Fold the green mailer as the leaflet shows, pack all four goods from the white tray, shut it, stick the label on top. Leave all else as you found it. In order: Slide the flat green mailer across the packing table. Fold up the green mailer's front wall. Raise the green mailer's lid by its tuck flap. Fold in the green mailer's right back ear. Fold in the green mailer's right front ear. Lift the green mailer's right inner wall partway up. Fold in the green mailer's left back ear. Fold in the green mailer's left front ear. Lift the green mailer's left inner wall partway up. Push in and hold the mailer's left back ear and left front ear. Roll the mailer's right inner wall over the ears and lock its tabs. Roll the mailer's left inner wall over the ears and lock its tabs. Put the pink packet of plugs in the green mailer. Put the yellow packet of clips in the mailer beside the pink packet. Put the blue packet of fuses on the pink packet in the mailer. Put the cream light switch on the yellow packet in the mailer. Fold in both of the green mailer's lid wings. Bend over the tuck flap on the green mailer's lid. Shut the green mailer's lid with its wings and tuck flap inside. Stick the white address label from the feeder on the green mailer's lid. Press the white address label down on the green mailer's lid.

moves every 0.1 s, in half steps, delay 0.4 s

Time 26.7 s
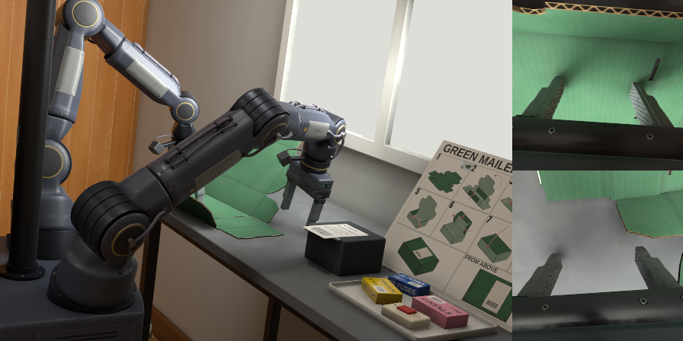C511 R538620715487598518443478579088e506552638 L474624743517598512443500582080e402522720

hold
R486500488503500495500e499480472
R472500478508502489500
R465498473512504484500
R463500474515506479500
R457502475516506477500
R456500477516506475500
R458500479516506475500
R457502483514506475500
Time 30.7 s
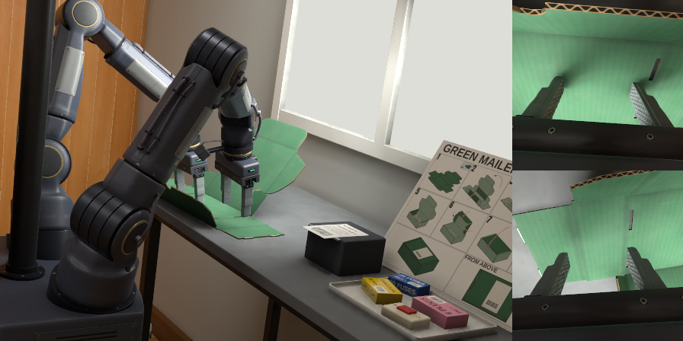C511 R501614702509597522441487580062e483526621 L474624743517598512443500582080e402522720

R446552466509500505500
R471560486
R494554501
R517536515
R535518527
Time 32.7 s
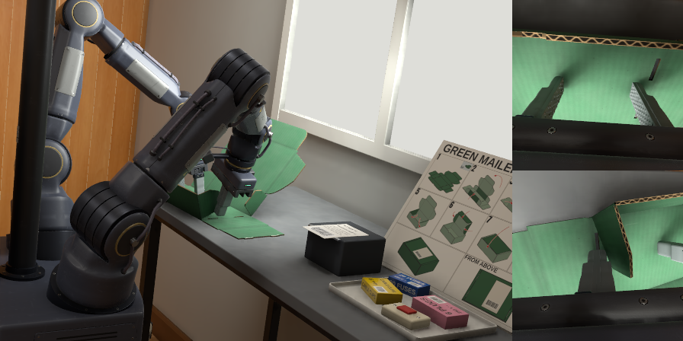C511 R492621712480594527444466576000e494534625 L474624743517598512443500582080e402522720

R571488440479500485500
R577490425479498483500
R575492415479496483500
R566500418484492486500
R559508425488488490500
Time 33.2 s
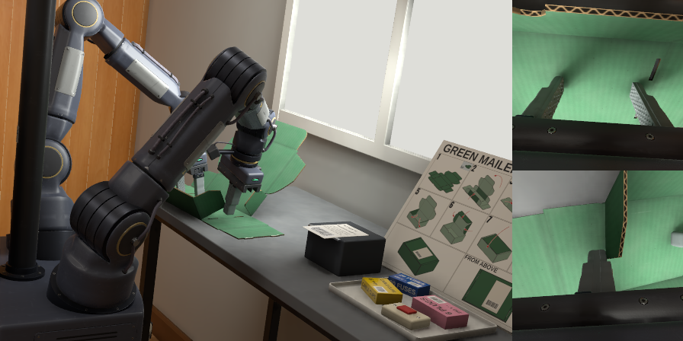C511 R500620708487598518442478579000e493534627 L474624743517598512443500582080e402522720

R546510438491488493500
R533506454493492495500
R516502477
R505500493498498498500
hold
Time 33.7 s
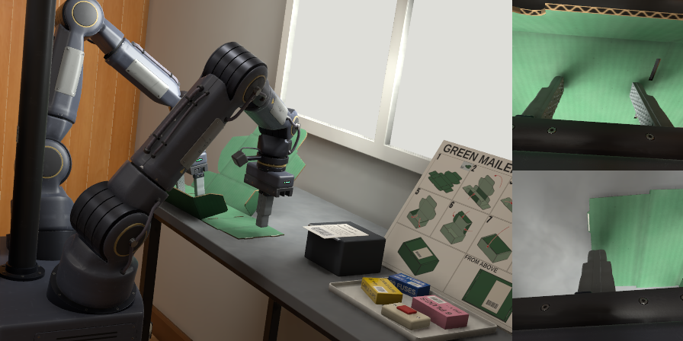C511 R518619687499600503435497576000e492531619 L474624743517598512443500582080e402522720

R498500502
hold
hold
R495512507
R490524514
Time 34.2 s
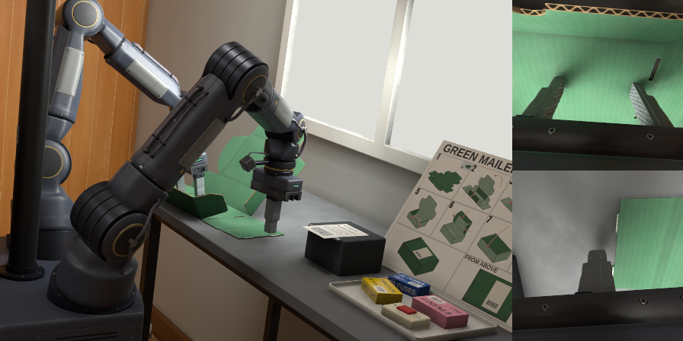C511 R521620682500600500433500574000e493531616 L474624743517598512443500582080e402522720

R490524514
R491516510
R493508507
R493504507
R493500509
R493498509502500500500
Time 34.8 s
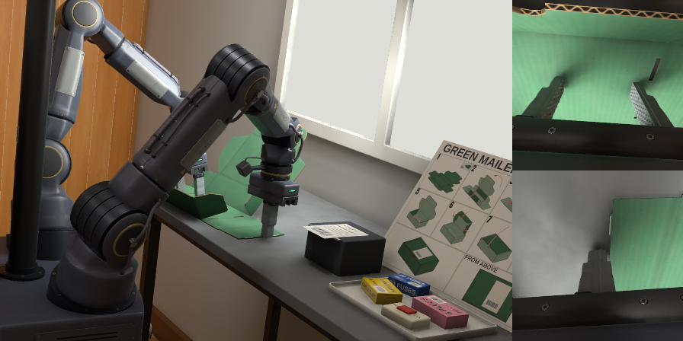C511 R520624685500600500433500574000e494532619 L474624743517598512443500582080e402522720

R493492509506500497500
R493484507511498492500
R491478510515498483500
R491476510518500477500
R491480510520502476500
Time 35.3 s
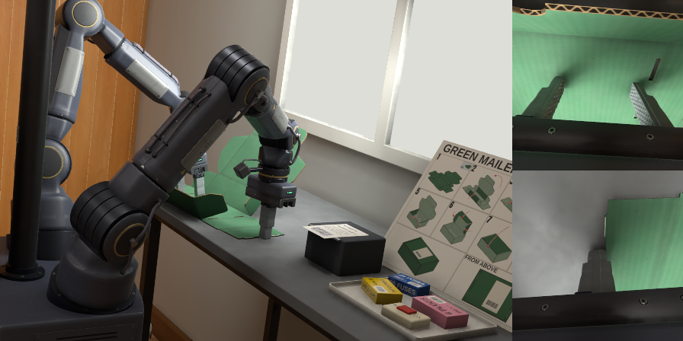C511 R519625685501600499433501575000e494532620 L474624743517598512443500582080e402522720

R491484510522502476500
R491486510525510478500
R489488510527516481500
R489490510528522497500
R489488510529522516500
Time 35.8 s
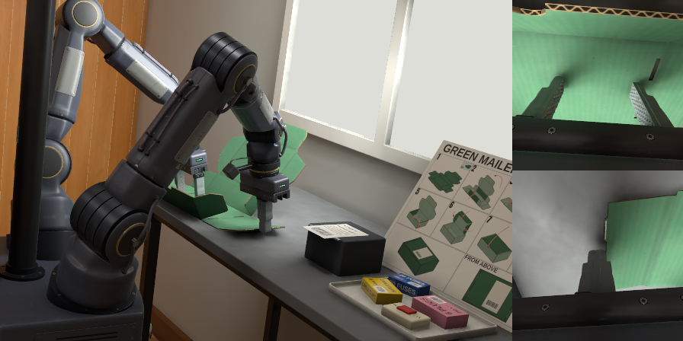C511 R519620686518598511434503575000e487527614 L474624743517598512443500582080e402522720

R492476511518514523500
R490462516504504524500
R485450523492498524500
R477442532486496527500
R468440542480494526500
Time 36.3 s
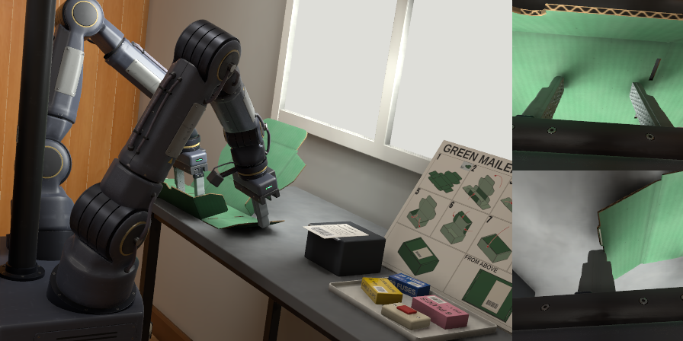C511 R518618687529591529447490584000e480523607 L474624743517598512443500582080e402522720

R461442549477494522500e523520563
R453448558475496518500e519524580
R450456563474498514500
R450470563479500506500
R456480556486500498500
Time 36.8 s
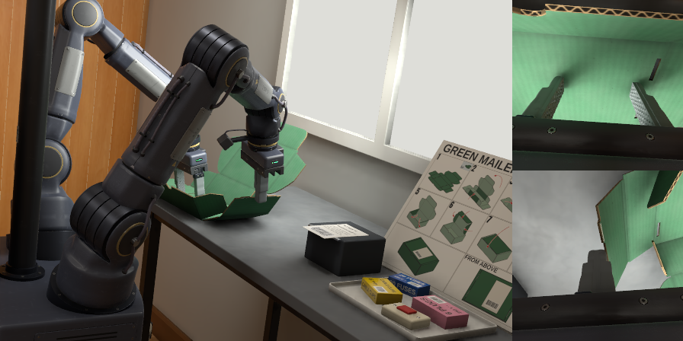C511 R514604693508597521451486586000e484525610 L474624743517598512443500582079e402522720

R471490535
hold
R498498500500500498500
hold
hold
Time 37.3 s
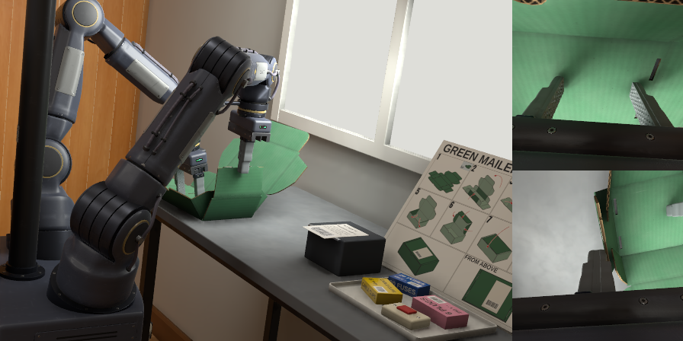C511 R502594708499600501450499587000e485531632 L474624743517598512443500582079e402522720

R508490489502490500540
R515478479504482497540 L496516503500500502509
R506466485507486493540 L496496503
R488462502508492489540 L494468503496498501500
R473476519506496489540 L491430506494498499500
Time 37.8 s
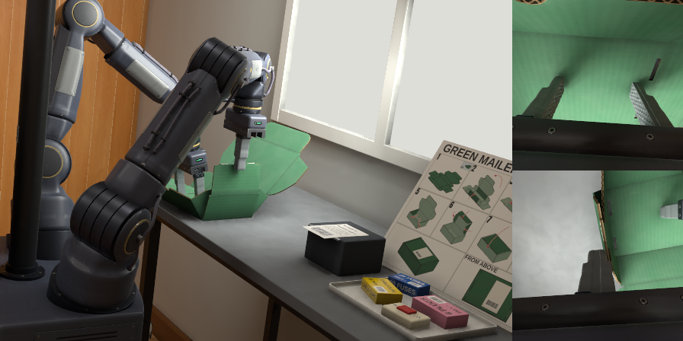C511 R501594710500600500450500587000e484531634 L474624743517598512443500582079e402522720

R464500530505498491540 L487406510494498499500
R455518544505500493534 L479416532489498498500
R446526555505500493500 L469432560486498498500
R445540560505500493500 L459462584486500498500
R453556556507500493500 L455486595485500496500
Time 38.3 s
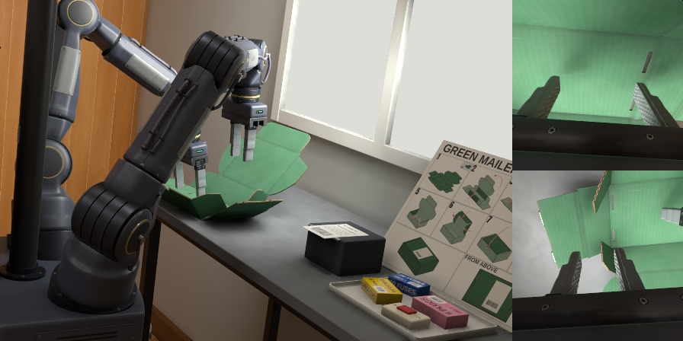C511 R500587709507600505441500581046e481528629 L473617744517598509442502581088e397521719

R474578537505500493500 L455500597487500496500
R491592518503500495500 L461502598488502498500
R501590508504500497500 L490504597488502500500
R501584506 L517508601488502502500
R501564506502500500500 L545514590489502506500
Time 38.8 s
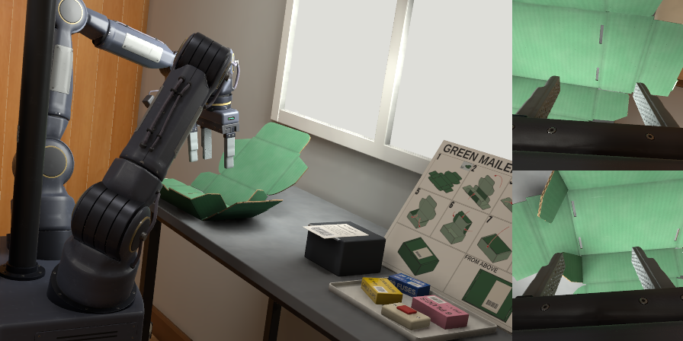C511 R487596724514599510441500581080e476531640 L465602762519598498441513580088e392522720

R501546504 L562520579491502508500
R500530500 L567538560495502505500
R500518498 L558558535497500505500
R499508496502500500500 L542564507
R499508496 L524556486502500502500
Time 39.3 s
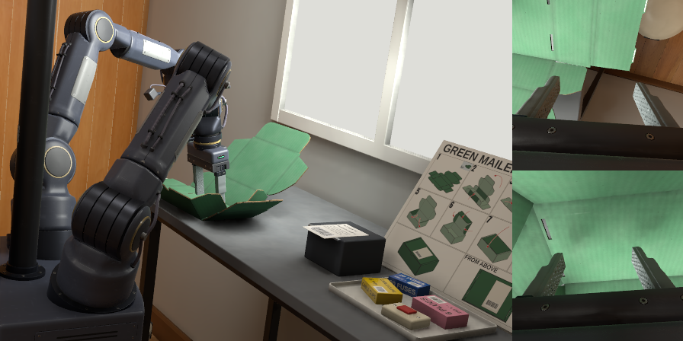C511 R486619728516598512441500581080e476535646 L464604789517597485442522579088e408531736

R499508496 L510532484
R499512496
R499516496
R499518496
R499520496
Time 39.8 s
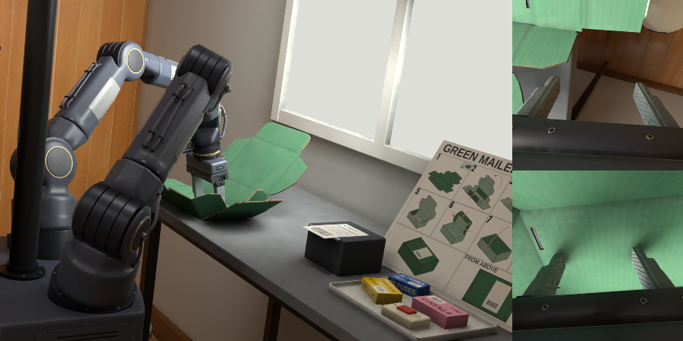C511 R487624728517598513441499581080e477536648 L478619796513597481442523578088e423545746

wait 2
L489500492503498495500
L475500484509496490500
L468498477512496484500
L467498471513496480500
L464502465516494477500
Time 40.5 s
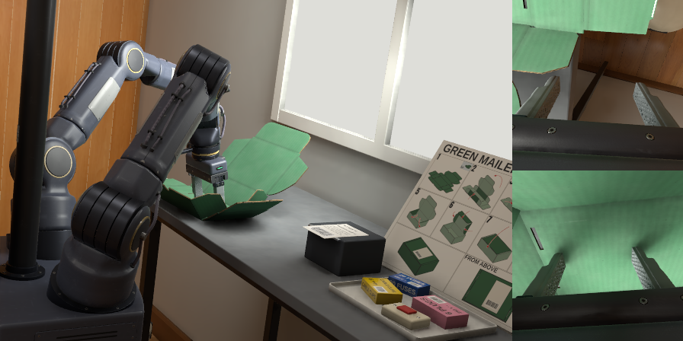C511 R487624728517598513441500581080e477536648 L478620796513597482442522579088e423545746

L466500465518494477500
L468498465520494476500
L472502464521494478500
L475504461520496487500
L481504459518498497500
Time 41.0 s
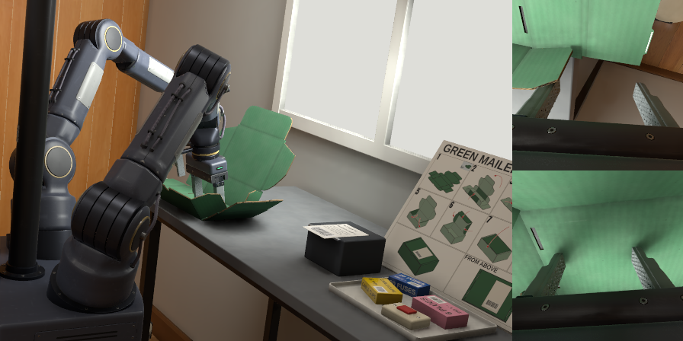C511 R487624728517598513441500581080e477536648 L470620790529595493442523578088e408533738

L491504459513500508500
L499504458509502515500
L509508454503504520500
L519512454502504524500
L526514461500504524500
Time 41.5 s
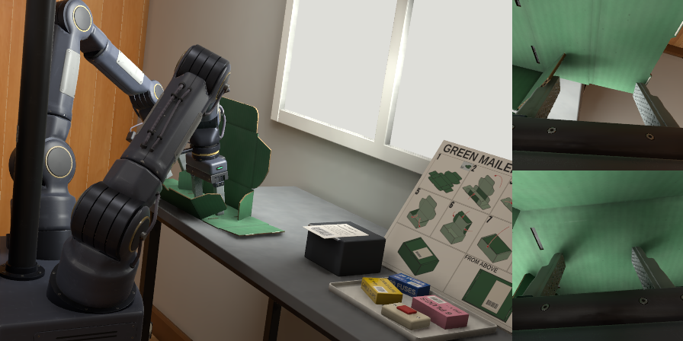C511 R487624728517598513441500581080e477536648 L463620781544589511441519579088e393524726

L528502475499500516500
L517500483497500509500
hold
L500498498500500502500
hold
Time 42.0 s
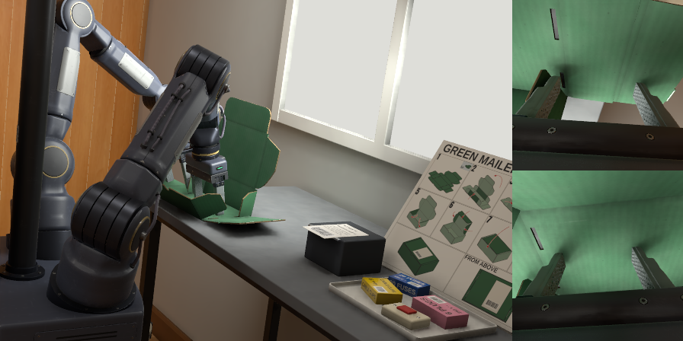C511 R487624728517598513441500581080e477536648 L466622770529595513441507580088e397523723

hold
L479494497496502501500
L459484497490502504460
L443468489487500504460
L436454480486500502460
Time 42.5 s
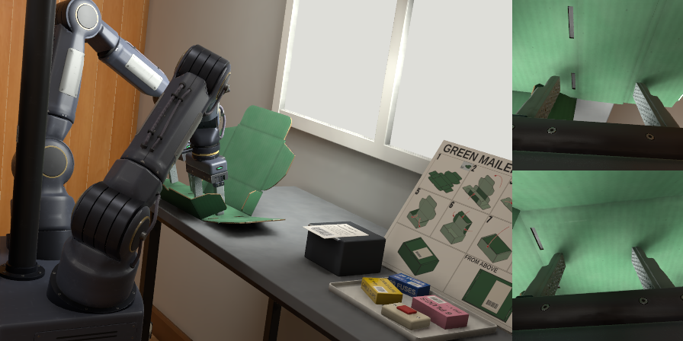C511 R487624728517598513441500581080e477536648 L468622768525596512441505580088e399523723

L434442466486502498500
L434438456485502496460
L430460447487500494460
L428492443490498491460
L434526446492498489460
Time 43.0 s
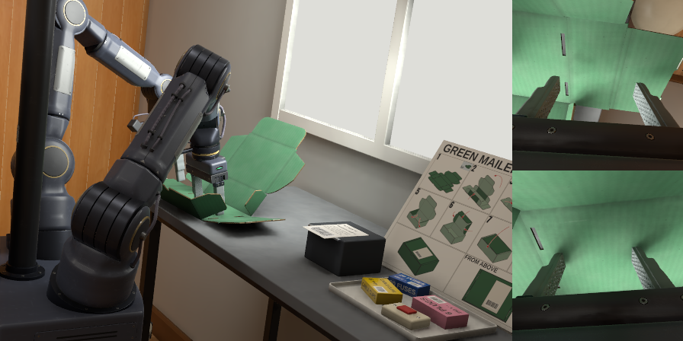C511 R487624728517598513441500581080e477536648 L457616766523597504441511580086e390522720

L452550457494500491460
L478558475495500497471
L497554492498500500500
L518536511
L536516524
